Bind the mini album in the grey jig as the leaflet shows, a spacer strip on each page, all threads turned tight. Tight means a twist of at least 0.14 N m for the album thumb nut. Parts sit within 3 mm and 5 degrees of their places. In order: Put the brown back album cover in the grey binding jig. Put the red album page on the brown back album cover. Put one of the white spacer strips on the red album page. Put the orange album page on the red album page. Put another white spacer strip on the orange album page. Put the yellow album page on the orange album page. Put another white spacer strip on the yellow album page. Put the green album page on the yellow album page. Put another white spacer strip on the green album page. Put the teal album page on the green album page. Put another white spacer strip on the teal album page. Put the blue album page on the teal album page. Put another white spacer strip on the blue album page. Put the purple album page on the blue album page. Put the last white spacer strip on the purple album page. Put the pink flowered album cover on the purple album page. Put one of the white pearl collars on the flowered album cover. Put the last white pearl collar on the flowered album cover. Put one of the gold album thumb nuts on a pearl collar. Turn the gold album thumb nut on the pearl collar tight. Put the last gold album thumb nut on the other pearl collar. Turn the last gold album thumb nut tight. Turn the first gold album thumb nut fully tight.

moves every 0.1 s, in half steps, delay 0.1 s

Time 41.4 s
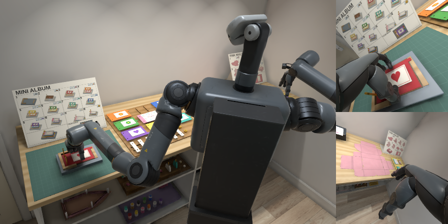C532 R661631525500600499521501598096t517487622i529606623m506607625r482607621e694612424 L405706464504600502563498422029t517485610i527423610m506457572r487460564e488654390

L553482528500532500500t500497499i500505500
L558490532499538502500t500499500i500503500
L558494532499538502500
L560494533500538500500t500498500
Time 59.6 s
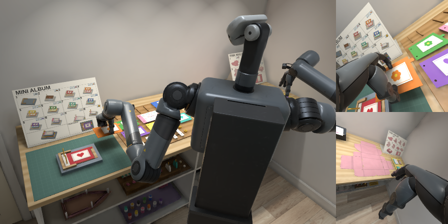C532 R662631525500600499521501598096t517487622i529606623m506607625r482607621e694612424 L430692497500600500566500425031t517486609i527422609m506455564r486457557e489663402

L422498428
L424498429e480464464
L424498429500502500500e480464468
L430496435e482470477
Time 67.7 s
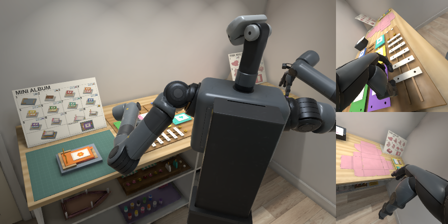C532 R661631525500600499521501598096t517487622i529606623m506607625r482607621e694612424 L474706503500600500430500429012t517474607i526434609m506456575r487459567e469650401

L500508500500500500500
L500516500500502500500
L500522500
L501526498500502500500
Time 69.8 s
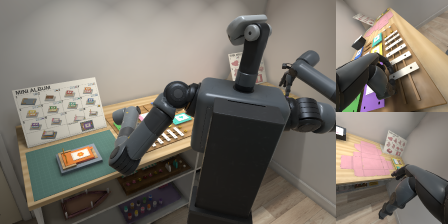C532 R662631525500600499521501598096t517487622i529606623m506607625r482607621e694612424 L475712503500600500429500430006t517470608i525440609m506456570r487459562e470651401

L500498500
L497488498m500500497r500499497
L493476496
L480460490m500500497r500499498
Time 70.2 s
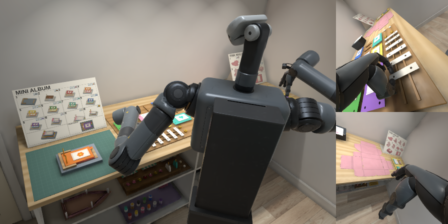C532 R662631525500600499521501598096t517487622i529606623m506607625r482607621e694612424 L474711503500600500429500430006t517470608i525440609m506456567r487459559e470651401

L467450484
L450438478500502500500
L434434470m500499499r500499499
L419446464
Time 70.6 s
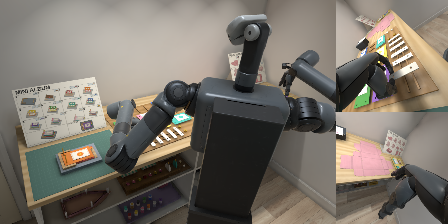C532 R662631525500600499521501598096t517487622i529606623m506607625r482607621e694612424 L467700499500600500428500430006t517470608i525440609m506456564r487458557e467646398

L409464460
L403480459
L403492459500502500500
L402498457
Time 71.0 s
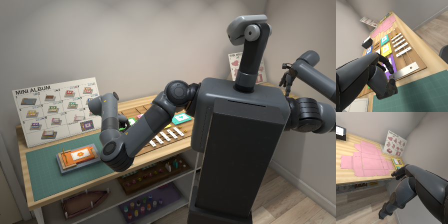C532 R662631525500600499521501598096t517487622i529606623m506607625r482607621e694612424 L448692491500600500428500430006t517470608i525440609m506455564r486457556e465641396

L402498457
L403498459
L403500459
L402500457500502500500
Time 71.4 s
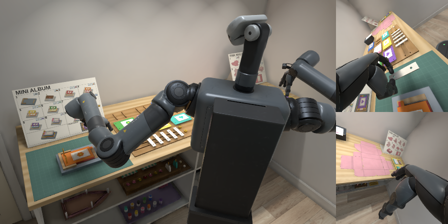C532 R662631525500600499521501598096t517487622i529606623m506607625r482607621e694612424 L426691481500600500428500431006t517470608i525440609m506455564r486457556e461638398

L402498457
L402498457
L405500460
L416500464
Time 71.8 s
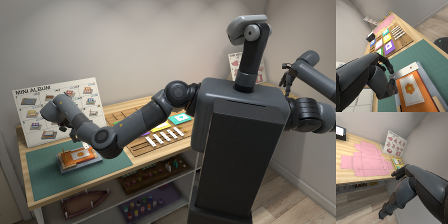C532 R661631525500600499521501598096t517487622i529606623m506607625r482607621e694612424 L405691471501600500427501431006t517470608i525440609m506455564r486457556e455635405

L433500472499500502500
L452500479
L466500486
L484500492499502502500
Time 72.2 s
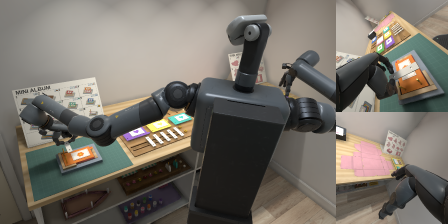C532 R661631525500600499521501598096t517487622i529606623m506607625r482607621e694612424 L390691464501600500427501431006t517470608i525440609m506455564r486457556e448631416

hold
hold
hold
L497506498503498502500
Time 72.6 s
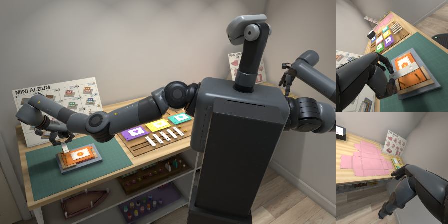C532 R662631525500600499521501598096t517487622i529606623m506607625r482607621e694612424 L388691463500600500426500432006t517470608i525440609m506455564r486457556e447630418

L495512497507498504500
L494520494507500504500
L493522493507500504500
L495518497
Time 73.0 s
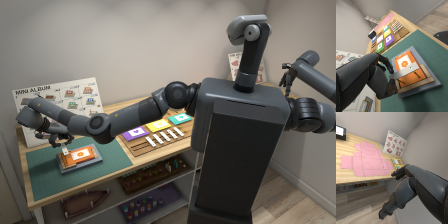C532 R662631525500600499521501598096t517487622i529606623m506607625r482607621e694612424 L387694463498600503427501432006t517470608i525440609m506455564r486457556e448631417

L498510499
L499504502
L501502503
L501502503
